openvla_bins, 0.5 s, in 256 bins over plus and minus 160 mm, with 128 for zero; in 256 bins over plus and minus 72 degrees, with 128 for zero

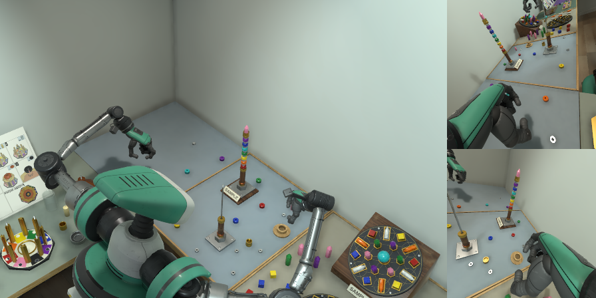R 222 224 1737, -35 71 61, 4 -64 76, 24, tips 17 20 106, 17 74 108, 6 44 74, -10 40 66, -21 40 59. L -333 41 2057, -5 88 47, -100 -7 3, 15, tips 17 -25 107, 18 -68 108, 7 -43 74, -10 -40 66, -22 -39 60. Base. Camera 2257, 4 -77 -64

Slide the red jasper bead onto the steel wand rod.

105 102 176 128 132 132 65 128 128 128 128 128 128 128 128 128 128 128 128 128 128 128 92 158 136 128 137 135 41 128 128 128 128 128 128 128 128 128 128 128 128 128 128 128 128 128 128
